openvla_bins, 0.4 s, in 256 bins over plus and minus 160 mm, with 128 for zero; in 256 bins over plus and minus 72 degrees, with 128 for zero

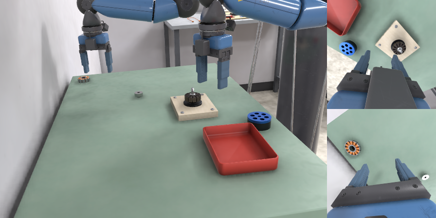R -235 -144 1129, 6 91 40, 99 -1 -12, 76. L 130 -76 841, 6 91 40, -61 -28 74, 64. Base. Camera 376, -6 -91 -40

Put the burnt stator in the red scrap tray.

110 123 143 129 154 139 206 94 129 158 128 128 128 172 128 128 128
